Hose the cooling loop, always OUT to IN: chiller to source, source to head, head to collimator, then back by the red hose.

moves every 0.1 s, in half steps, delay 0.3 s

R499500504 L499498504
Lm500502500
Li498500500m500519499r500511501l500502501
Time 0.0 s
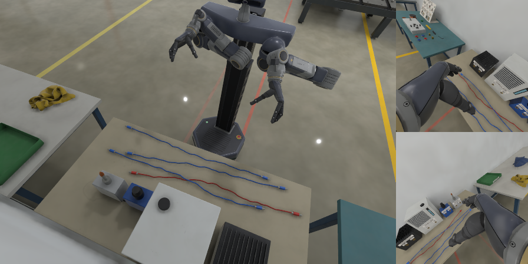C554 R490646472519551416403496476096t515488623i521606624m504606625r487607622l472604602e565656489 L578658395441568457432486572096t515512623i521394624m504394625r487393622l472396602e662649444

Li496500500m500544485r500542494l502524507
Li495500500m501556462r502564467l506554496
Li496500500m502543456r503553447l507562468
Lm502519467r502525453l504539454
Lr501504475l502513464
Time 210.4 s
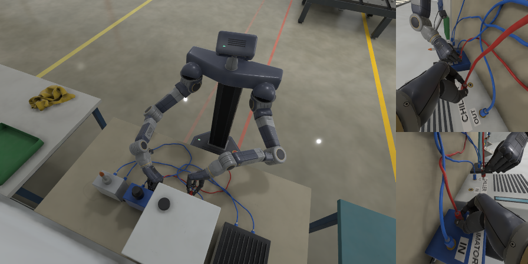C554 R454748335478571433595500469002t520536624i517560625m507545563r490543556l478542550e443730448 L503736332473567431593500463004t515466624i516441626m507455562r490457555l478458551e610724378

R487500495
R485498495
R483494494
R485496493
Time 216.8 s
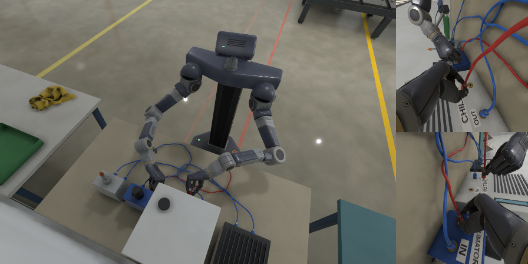C554 R456748337473567431593500463002t515535624i516559625m507545563r490542556l478541551e442735453 L502737332473567431593500463004t516467624i516441626m507455562r490457555l478458551e610724378

R500498500t501500500i500499500 L495498503
Rt500498500i500501500 L491498502
R500498500t500497500i500503500 L487498501
Rt500497500i500503500 L485498503
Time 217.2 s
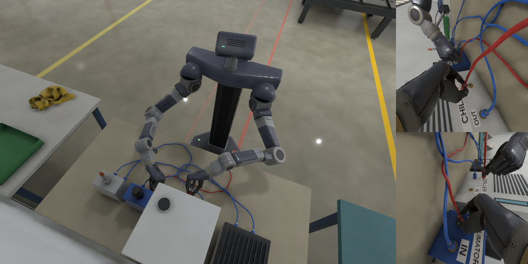C554 R456748337473567431593500464003t515534624i516560625m507545563r490542556l478541551e442735453 L502737332473567431593500463004t516467624i516441626m507455562r490457555l478458551e609724378

Rt500492500i500508500m500500502r500499502l500499501 L483498504
R502490502m500497504r500497503l501498505 L481498504
R503480507t500495500i500504500m500499507r500499506 L483498502
R502468517502502500500t500499500i499501500m499501507r500499504 L487500503
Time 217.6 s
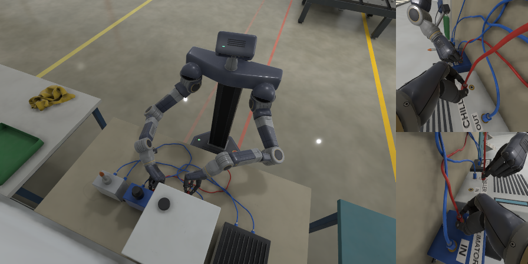C554 R456748337473567431593500464010t515530624i516564625m507545563r490542556l478541551e442734452 L499737333473567431593500463004t516467624i516441626m507455562r490457555l478458551e607723377

R500458527504504499500m499500506r500500503l500500502 L491500502
R494452536505504497500m500500502r500500502l500500502 L493498503
R489456541505506497500m500500502r500500502e480480518
R490466539507506497500m500500502r500500502l500500502 L500498502
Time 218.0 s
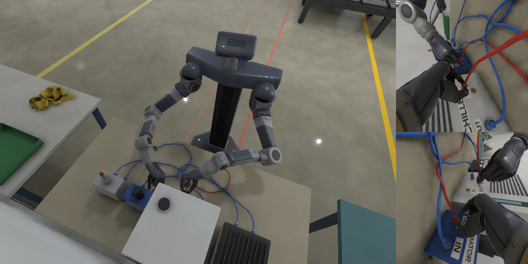C554 R456742340472568432593500462016t515525624i515569625m506544571r490540562l479539556e440732453 L495737333473567431593500463004t516467624i516441626m507455562r490457555l478458551e604723376

R491476531r500500502
R496486520502502498500m500500502r500500502l501500502
R497492514502502498500r500500502
Lt500487496i502513496
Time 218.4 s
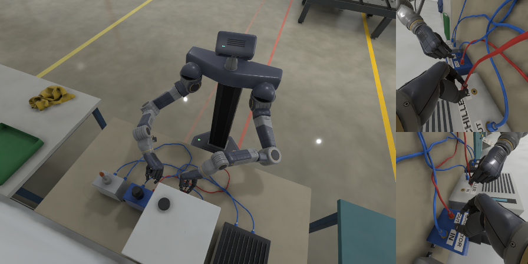C554 R453734348471571436591500459016t515525624i515569625m506543573r490540564l478539558e437729458 L495737333473567431593500463004t516467624i516441626m507455562r490457555l478458551e603723376

hold
hold
L500514500500502500500
L498532498502504500500
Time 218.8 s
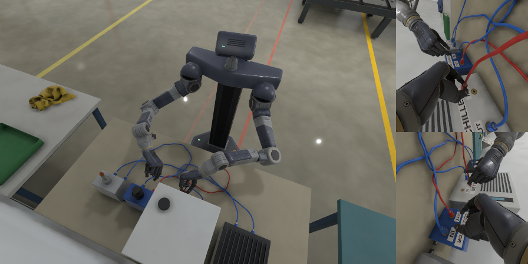C554 R453734350471572437591500458016t515525624i515569625m506543574r490540566l479539560e436729458 L495737333473567431593500463004t515467624i516441626m507455562r490457555l478458551e603723376

L497542495504504499500
L498542491
L496530489502502498500
L496520489
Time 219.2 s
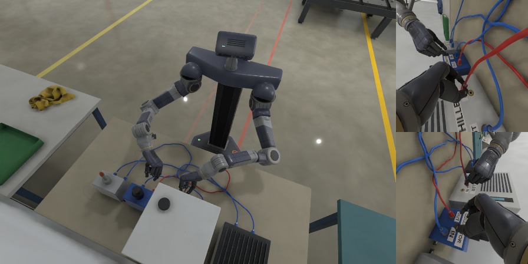C554 R453734350471572437591500458016t515525624i515569625m506543574r490540566l479539560e436729458 L494743332471569433592500461004t515467624i516441626m507455562r490457555l478458551e602726377

L496508491
L499502494
Le499492496
L502498500
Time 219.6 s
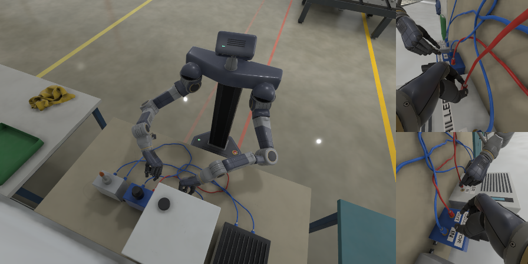C554 R453734350471572437591500458016t515525624i515569625m506543574r490540566l479539560e436729458 L493748329471570434592500460004t515467624i516441626m507455562r490457555l478458551e601727378

hold
hold
L502500498
L503500495
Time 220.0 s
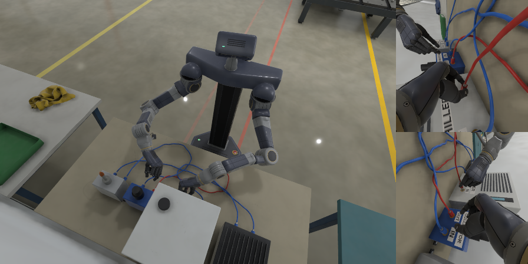C554 R453734350471572437591500458016t515525624i515569625m506543574r490540566l479539560e436729458 L493748329471570434592500460004t515467624i516441626m507455562r490457555l478458551e601726377

L501498494
L499498494
L499498494
L499498496
L497498495
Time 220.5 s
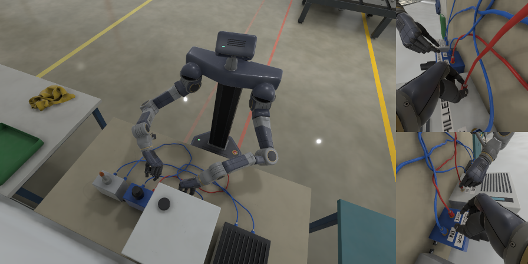C554 R453734350471572437591500458016t515525624i515569625m506543574r490540566l479539560e436729458 L493748327471570434592500460004t515467624i516441626m507455562r490457555l478458551e600726377

L497498495t502485495i502514495
Lt502482494i503517494
Lt501480492i503520492
Lt501477491i504523491
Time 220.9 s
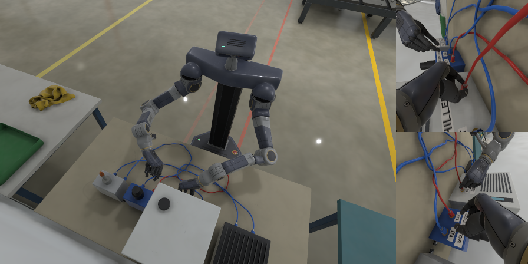C554 R453734350471572437591500458016t515525624i515569625m506543574r490540566l479539560e436729458 L492748326471570434592500460004t516467624i516441626m507455562r490457555l478458551e599726377

Lt501475489i504525488
L500500498500500500500t502473488i506528487
Lt502470486i506531485
L503498497t502468484i506533483
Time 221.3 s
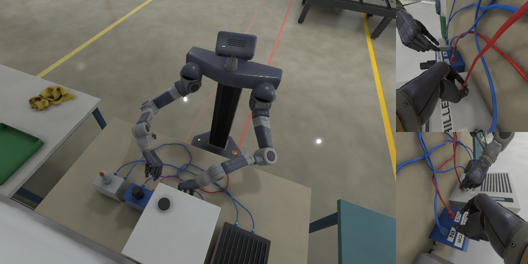C554 R453734350471572437591500458016t515525624i515569625m506543574r490540566l479539560e436729458 L492748326471570434592500460003t517466624i516441626m507455562r490457555l478458551e599726377

L503496495t502467483i507533482
L502496490t502468484
L499496484i507534482
L501496478
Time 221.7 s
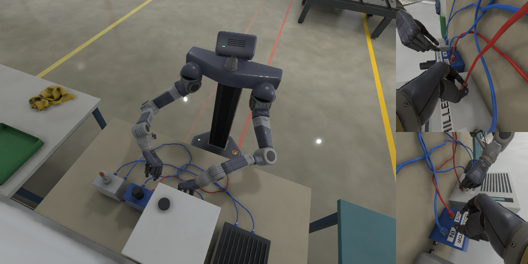C554 R453734350471572437591500458016t515525624i515569625m506543574r490540566l479539560e436729458 L492748326471570435592500460002t517465623i516441626m507455562r490457555l478458551e599725377

L503498476
L504498472
L505498468
R500500498 L505498468t501469485i507535481
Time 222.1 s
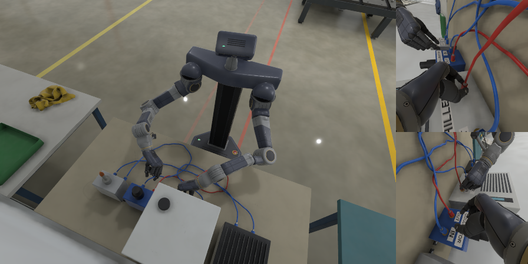C554 R453733350471572437591500458016t515525624i515569625m506543574r490540566l479539560e436729458 L492748325471570435591500459002t518465623i516441626m507455562r490457555l478458551e597725377

hold
L504500472
hold
hold
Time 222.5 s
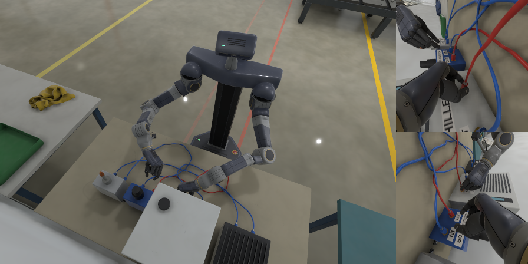C554 R453733350471572437591500458016t515525624i515569625m506543574r490540566l479539560e436729458 L491748323471570435591500459001t519464623i516441626m507455562r490457555l478458551e596724377

hold
hold
L504500489
L502502500
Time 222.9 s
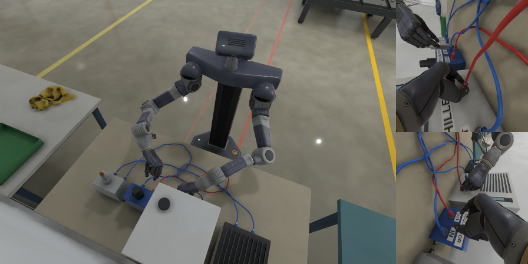C554 R453733350471572437591500458016t515525624i515569625m506543574r490540566l479539560e436729458 L491748323471571436591500459002t520465623i516441626m507455562r490457555l478458551e596724377

L500502508
L497502512
L497502512
Lt503468484
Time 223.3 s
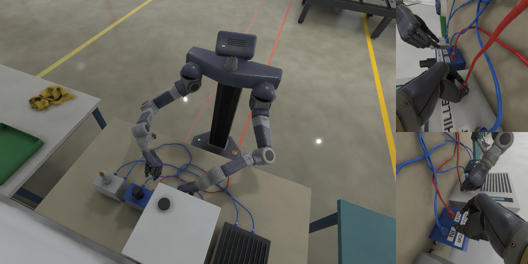C554 R453734349471572437591500459016t515525624i515569625m506543574r490540566l479539560e436729458 L491748323471570435591500460002t518465623i516441625m507455562r490457555l478458551e597725377

hold
hold
R504496509 L501500504t502474489i505526488
R504494517502502500500 L502500502t501491497i502509497
